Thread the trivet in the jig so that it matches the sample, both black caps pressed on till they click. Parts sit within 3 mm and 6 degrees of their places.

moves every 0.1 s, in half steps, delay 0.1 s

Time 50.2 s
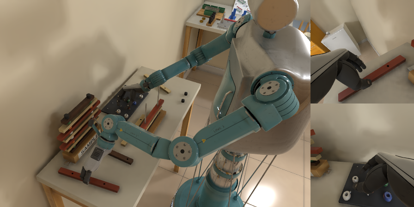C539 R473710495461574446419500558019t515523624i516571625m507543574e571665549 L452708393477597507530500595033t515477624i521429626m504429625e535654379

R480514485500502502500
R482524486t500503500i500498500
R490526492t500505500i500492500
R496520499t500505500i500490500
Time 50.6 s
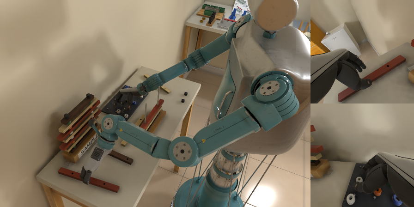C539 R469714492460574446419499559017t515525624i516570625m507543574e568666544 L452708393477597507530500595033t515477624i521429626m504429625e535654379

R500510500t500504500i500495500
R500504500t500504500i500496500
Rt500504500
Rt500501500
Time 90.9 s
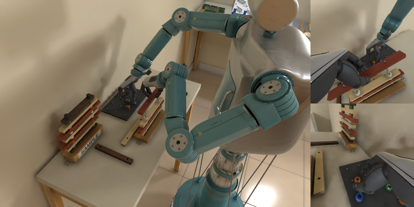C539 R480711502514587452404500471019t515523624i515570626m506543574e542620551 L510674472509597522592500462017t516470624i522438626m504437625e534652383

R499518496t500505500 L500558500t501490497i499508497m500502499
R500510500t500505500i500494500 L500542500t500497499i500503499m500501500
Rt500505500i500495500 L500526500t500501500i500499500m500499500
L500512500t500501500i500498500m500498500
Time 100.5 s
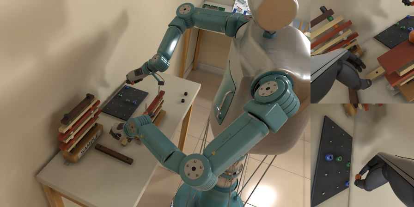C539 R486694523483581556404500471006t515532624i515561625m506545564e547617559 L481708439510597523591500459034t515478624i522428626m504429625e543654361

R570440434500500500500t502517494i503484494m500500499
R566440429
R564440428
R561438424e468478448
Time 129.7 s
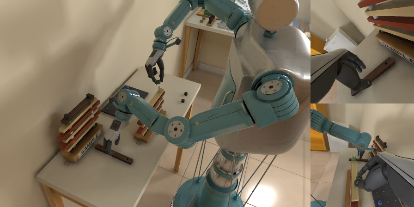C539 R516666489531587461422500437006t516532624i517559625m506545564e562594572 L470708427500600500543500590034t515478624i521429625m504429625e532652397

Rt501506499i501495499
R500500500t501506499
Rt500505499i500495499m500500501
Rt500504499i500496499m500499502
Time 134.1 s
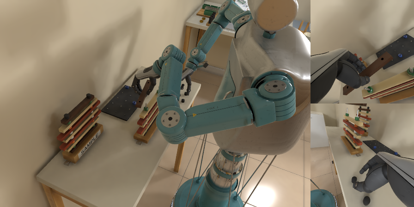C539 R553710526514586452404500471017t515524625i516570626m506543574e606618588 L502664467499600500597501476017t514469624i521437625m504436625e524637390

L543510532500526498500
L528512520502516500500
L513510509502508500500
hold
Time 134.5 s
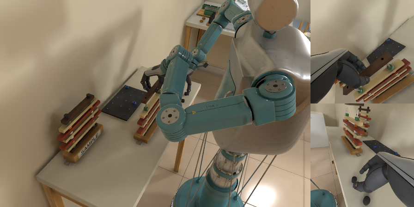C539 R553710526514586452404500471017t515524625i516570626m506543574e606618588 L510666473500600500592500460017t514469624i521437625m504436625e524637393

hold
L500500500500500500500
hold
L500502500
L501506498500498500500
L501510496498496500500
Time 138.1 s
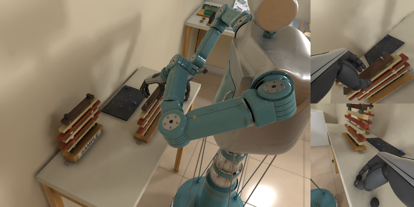C539 R552717522515587453404500471009t515530625i516564626m506543574e603624587 L510675473500600500593500462033t515477624i521429625m504429625e526642391

Rt500511496i501488496m500500498e490494501 L502476500
Rt501517494i503482493m500500497e488494501 L499468496501498504500
Rt501512496i502489496e488494501 L499470488502494508500
Rt500508498i501493498m500500497e488494501 L499476473506490515500
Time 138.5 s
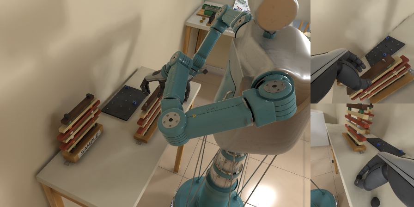C539 R552717522514587452404500471004t516533624i516560625m506544573e604625587 L510670472499600500593501463033t515477624i521429625m504429625e525640392

Rt500509498i501492498m500500497e488494501 L500482461508484523500
R500490500m500500497e497490503 L502490450509480527500
R500476500m500500497e495478505 L501496446509478529500
R497454497e505466505 L500500444509478529500
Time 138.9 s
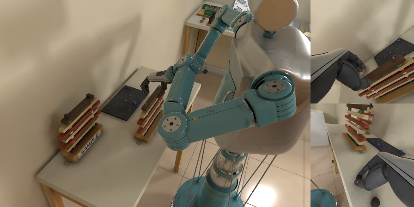C539 R552717521514587452404500471004t515533624i516561626m506544569e604624587 L509666465484599505595517473033t515477624i521429625m504429625e526640386

R494432493t501507498i501493498m500500497e520458505 L501504440507478529500
R486416487t500506498m500500497e530464505 L500510436505476528500e513510462
R478400477i500494498 L499516432503476528500
R469394467m500501498 L499522432501476529500
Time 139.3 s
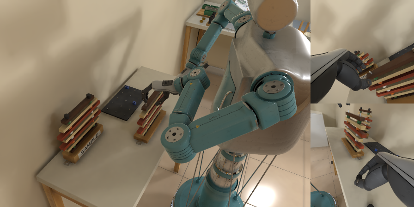C539 R551705521513587453404500472005t515533624i516561626m506544566e607617588 L508667452463593506592537490033t515477624i521429625m504429625e529643377

R459406463t501508498i501493498 L499528432501476529500e536540464
R455414460t501511497i502490497m500501498 L495534433499474527500e555560463
R452418459t501514495i502487495 L495538433499474527500e561562464
R447420456t501512496i502488496 L496538437497476530500e558552469
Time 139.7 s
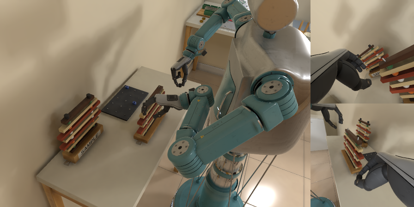C539 R543685514514587453404500471005t516533624i516561625m506545564e608614589 L507672438445583499583555506033t515477624i521429625m504429625e536651369

R444426452t501513496i502487496e443514494 L495538441495476528500e551542474
R439434448t500509497i501492497 L496532452496480524500e541530483
R437448440i501491497 L495524466498486517500e528520489
R434462435t500509498i501492498 L497514482498492509500e515510494
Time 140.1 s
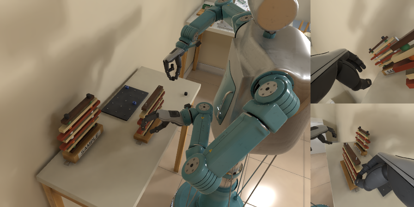C539 R532669504514587453404500471005t516533624i516560625m506545563e596616588 L506679425431571487569570518033t515477624i521429625m504429625e547660363

R434480430i501492498 L498506492
R448498443
R468510463
R485512481i502490497
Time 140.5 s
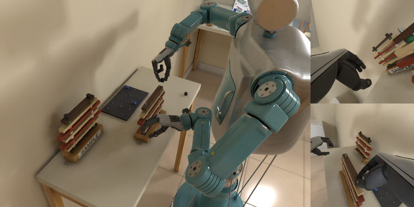C539 R518664490514587453404500471005t515533624i515561625m506545563e576620581 L505681423429568484565573519033t515477624i521429625m504429625e549661363

Rt500507498i501492498
Ri501493498
Rt501506498
hold
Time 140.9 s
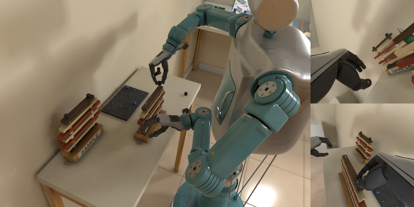C539 R516666488514587453404500471005t515533624i515561626m506545563e573622579 L505681423429568484566573519033t515477624i521429625m504429625e549661363

Ri501494498m500500501 Li500499500
Rt500506498 Lt517493500i501486501m500494502
Lt542473491i503462496m499472504
Lt551453476i504444483m500447498
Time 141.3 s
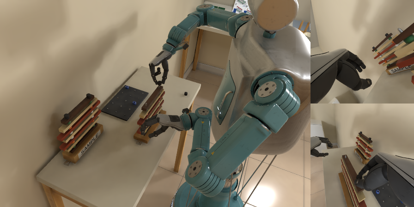C539 R517666488514587452404500471005t516533624i516561625m506545563e573622580 L505681423429568484566573519034t519476624i521426626m504427626e549661363

Lt534440460i504448475m500436483
Lt501442456i503468479m501452478
Lt486461470i502484487m500475483
Lt488482486i501492492m500490491
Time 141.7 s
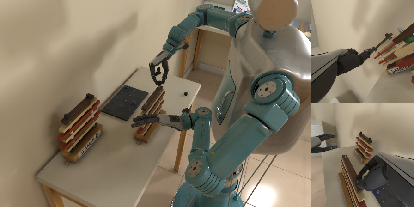C539 R517666488514587452404500471006t516533624i516561625m506545564e573622580 L505681423429568484566573519037t570415588i526365605m504361615e549661363

Lt495494496m500492492
R500502500t500508498i501493498 Lt497498499
R498508500t500509498i501492498 Lt497499501
R499516502500500498500m500500499
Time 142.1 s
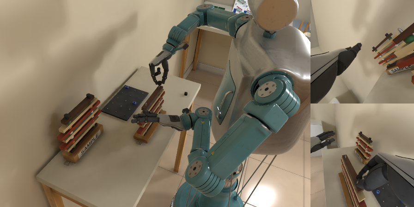C539 R517666488514587452404500471005t515533624i516561625m506545564e573622580 L505681423429568484566573519029t558396573i527357597m504348603e549661363

R499516502i501491497
R500514500
R502514500 Lt501500500
R500512500
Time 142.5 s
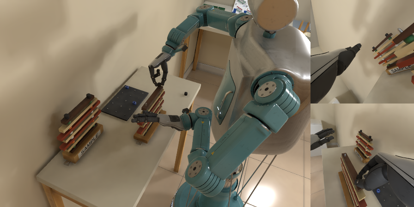C539 R516669488515587452404500471005t515533624i516560625m506545563e573624579 L505681423429568484566573519029t556396575i527357597m504347602e549661363

R500508500 Lt501500500
Lt499500500
hold
Lt499500500
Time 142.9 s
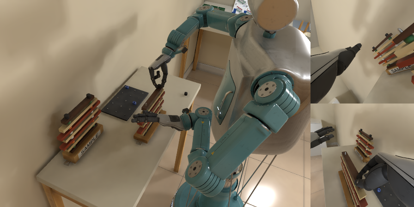C539 R516671488515587452404500471005t515533624i516560625m506545563e573624579 L505681423429568484566573519030t556396575i527357597m504347602e549661363

Ri501492498
Rt500504499i500496499
Rt500499500i500500499
Ri500501500
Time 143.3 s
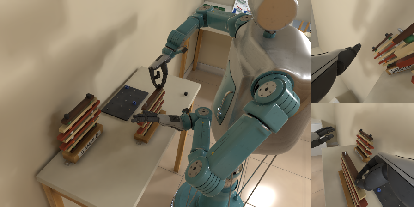C539 R516671488515587452404500471005t515533624i515561625m506545563e573624579 L505681423429568484566573519030t555396575i527357597m504347602e549661363

Rt500498500i500502500
Rt500498500i500502500
Rt500497500i500503500
Rt500494500i500506500m500501503
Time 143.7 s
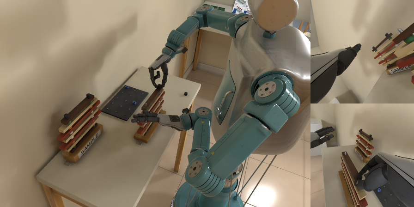C539 R516671488515587452404500471009t515530625i515563625m506545563e573624579 L505681423429568484566573519030t555396575i527357597m504347602e549661363

Rm500499507
Rm500499504
Rm500499506
Rm500499505
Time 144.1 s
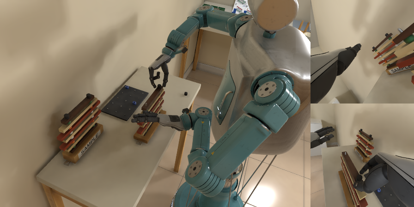C539 R516671488515587452404500471017t515525625i516569625m506544568e573624579 L505681423429568484566573519030t555396575i527357597m504347602e549661363

hold
R500490500m500500502
R500476500m500500502
R502468508
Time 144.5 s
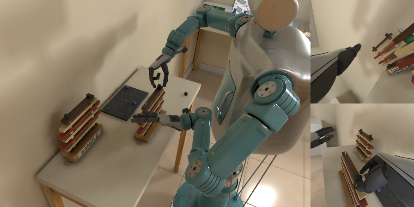C539 R516670488515587452404500471017t515524624i516569625m506543573e573624579 L505681423429568484566573519030t555396575i527357597m504347602e549661363

R504472522500504500500
R508488546500510500500
R515510573500518500500
R525532589500522500500
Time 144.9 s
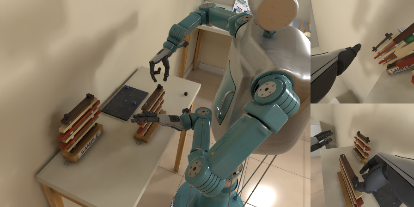C539 R517665493513587452403500475017t515524624i516569625m506543574e578621582 L505681423429568484566573519030t555396575i527357597m504347602e549661363

R534546592500526500500
R544554584500526500500
R551560576500526500500
R557566568500524500500
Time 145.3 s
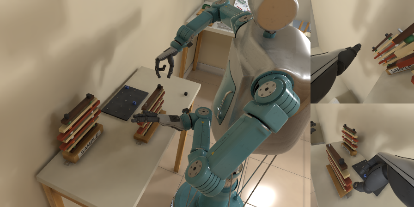C539 R524673511504587450400500492017t515524624i516569625m506543574e597617588 L505681423429568484566573519030t555396575i527357597m504347602e549661363

R564568562500524500500
R568566555500524500500
R569566550500522500500
R568566549500520500500
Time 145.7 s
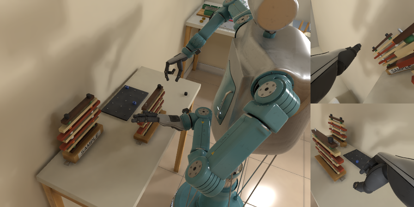C539 R536687524495587450401500510017t515524624i516569625m506543574e611612589 L505681423429568484566573519030t555396575i527357597m504347602e549661363

R568566549500520500500e534498497 Le498500500
R568564547500522500500
R567564545500522500500
R564558539500518500500
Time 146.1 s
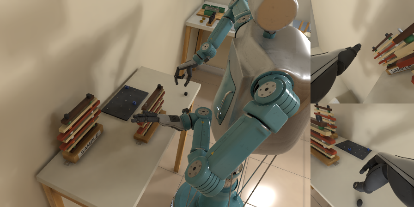C539 R550701534487586451403500525017t515524624i516569625m506543574e618610588 L505681423429568484566573519030t555396575i527357597m504347602e549661363

R546542527500512500500
R527524516500508500500
R510512508
R502504501
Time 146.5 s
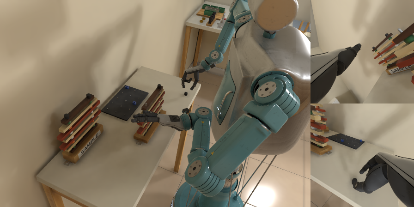C539 R560710541482586453406500535017t515524624i516569625m506543574e619612588 L505681423429568484566573519030t555396575i527357597m504347602e549661363

hold
hold
R494504491
R490510484502500500500
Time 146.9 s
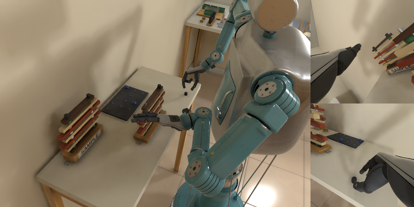C539 R561711541482586453406500535017t515524624i516569625m506543574e618612588 L505681423429568484566573519030t555396575i527357597m504347602e549661363

R489522482
R490528486t500503500i499498500
R494528491t500506500i500493500
R499520496i500490500
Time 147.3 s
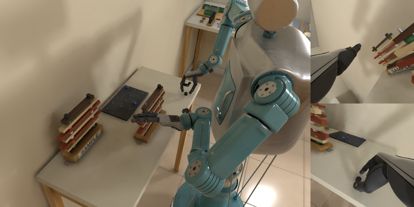C539 R558715537482587453406500535015t515526624i515568625m506543574e612616588 L505681423429568484566573519030t555396575i527357597m504347602e549661363

R502510500t500505500i500495500
R500504502t500504500i500496500
Rt500502500
Rt500506498i501492498m500500499
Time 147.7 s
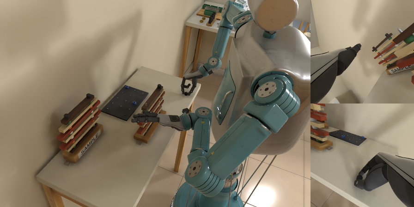C539 R558717537482587454406500535006t515531625i515562626m506543574e610618588 L505681423429568484566573519030t555396575i527357597m504347602e549661363

Rt501514495i503485494m500500497
Rt502519493i504481492
Ri503482493m500500497
R500496500t502519493m500500497
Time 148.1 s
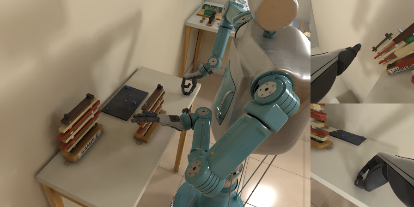C539 R558717537482587454406500535004t515532624i517558625m506543571e609618588 L505681423429568484566573519030t555396575i527357597m504347602e549661363

R500484500m500500497
R498470499m500500497
R486458493
R470450487i503482493m500500497
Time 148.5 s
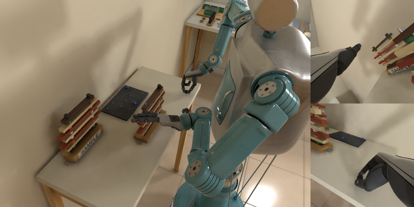C539 R558713537482587454406500535004t515533624i516559625m506543568e612616588 L505681423429568484566573519030t555396575i527357597m504347602e549661363

R447446479
R426444469m500500497
R414446462
R413448458
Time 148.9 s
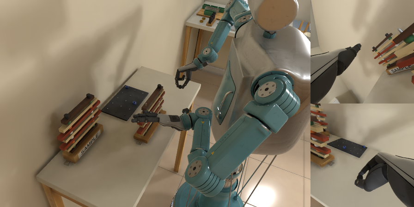C539 R546702532482587454406500535004t515533624i516559625m507544565e614614588 L505681423429568484565573519030t555396575i527357597m504347602e549661363

R414450454m500501498
R415450452
R417452449
R418454447
